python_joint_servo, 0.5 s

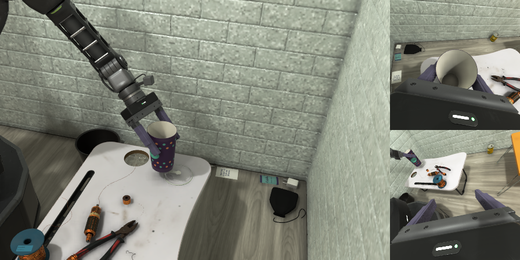R joints -1 9 -9 127 46 48 72, 442 -70 465, 16 76 -63, 93 -33 -16, 110. L joints 54 7 -26 121 85 37 49, 309 642 388, 67 27 -69, 37 -93 0, 78. Torso joints 18. Camera 1058 241 1073, -67 45 -60, 53 85 4
right.servo_j([-0.020, 0.152, -0.158, 2.219, 0.806, 0.842, 1.253])
right.gripper.move(0.110)
left.servo_j([0.937, 0.113, -0.448, 2.113, 1.483, 0.642, 0.855])
left.gripper.move(0.078)
torso.move(0.018)

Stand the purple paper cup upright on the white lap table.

left.servo_j([0.805, 0.142, -0.342, 2.124, 1.443, 0.582, 0.845])
left.gripper.move(0.075)
